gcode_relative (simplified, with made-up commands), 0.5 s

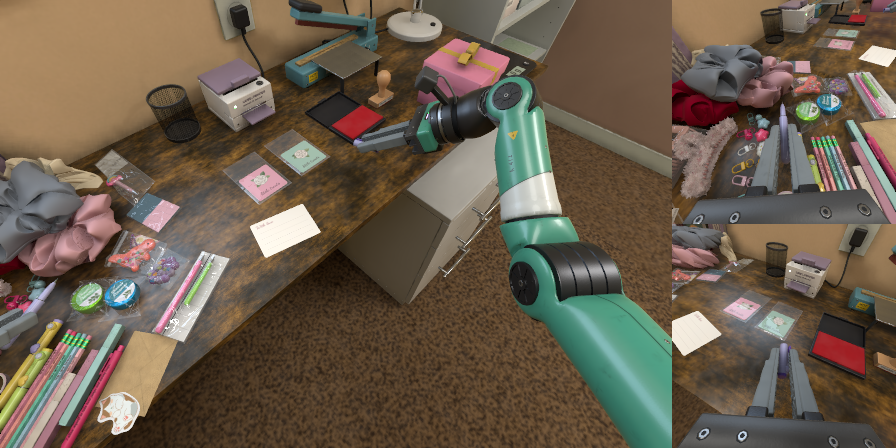R 616 -339 67, 69 45 -56, 56 -82 4, 13. L 608 245 42, 57 -59 -57, -72 -69 -1, 11. Base. Camera 260 -39 466, 48 -31 -82, -54 -84 0

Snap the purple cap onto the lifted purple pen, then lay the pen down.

T1 G91 G1 X-20.5 Y116.5 Z6.6 A-3.8 B-4.4 C19.0 S0.1
T2 G91 G1 X-2.8 Y-70.8 Z30.4 A3.2 B-5.6 C-15.4 S0.2
